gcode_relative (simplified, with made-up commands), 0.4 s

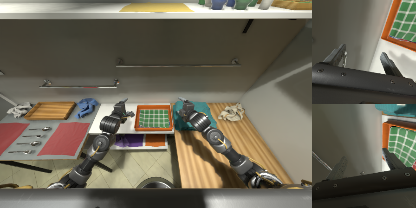R 576 -159 281, 87 27 -41, -42 -1 -91, 90. L 570 193 281, 90 -12 -41, -42 -1 -91, 90. Base. Head 0 49. Camera 129 0 808, 66 0 -75, 0 -100 0

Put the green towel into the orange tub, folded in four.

T1 G91 G1 X-14.3 Y-11.0 Z8.5 A0.1 B-3.1 C-0.1 S90.2
T2 G91 G1 X-15.2 Y11.1 Z8.6 A-0.4 B-2.9 C-0.2 S89.6
